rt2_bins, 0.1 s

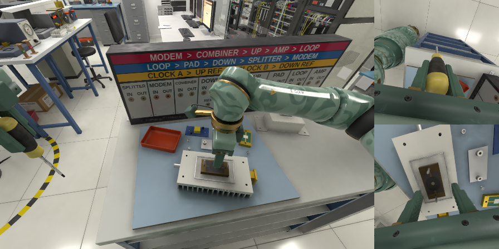R 403 -128 126, 0 1 -100, 97 -26 0, 56. L 393 291 265, -1 0 -100, 100 4 -1, 29. Base. Head -7 44. Camera 161 -10 492, 71 -9 -70, -12 -99 0

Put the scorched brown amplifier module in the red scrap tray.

0 127 128 123 128 128 128 125 128 128 128 128 128 128 255 128 128 128 128 128
